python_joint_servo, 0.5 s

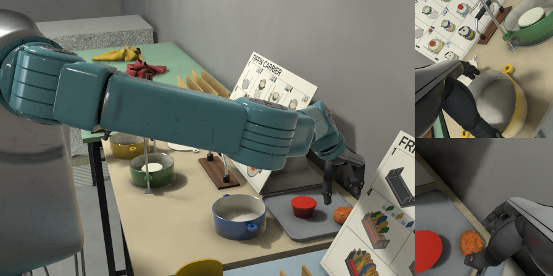R joints 78 43 -87 70 48 -50 57, 653 -335 70, 0 1 -100, 97 -24 0, 45, tips 15 5 124, 15 88 126, 6 43 74. L joints 41 58 -44 87 83 -50 -33, 517 339 42, 0 0 -100, -72 69 0, 96, tips 15 26 115, 21 -119 115, 4 -120 117. Torso joints 278. Base. Camera -181 -893 614, 58 72 -38, 77 -64 -4
right.servo_j([1.363, 0.751, -1.515, 1.220, 0.840, -0.870, 0.997])
right.gripper.move(0.045)
right.move_thumb(0.015, 0.005, 0.124)
right.move_index(0.015, 0.088, 0.126)
right.move_middle(0.006, 0.043, 0.074)
left.servo_j([0.713, 1.015, -0.768, 1.516, 1.452, -0.865, -0.585])
left.gripper.move(0.096)
left.move_thumb(0.015, 0.026, 0.115)
left.move_index(0.021, -0.119, 0.115)
left.move_middle(0.004, -0.120, 0.117)
torso.move(0.278)
base.move(0.000, 0.000, 0.000)

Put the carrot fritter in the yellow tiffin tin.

right.servo_j([1.360, 0.748, -1.514, 1.178, 0.853, -0.845, 0.962])
right.move_thumb(0.015, 0.006, 0.124)
left.move_thumb(0.015, 0.025, 0.116)
left.move_index(0.021, -0.119, 0.116)
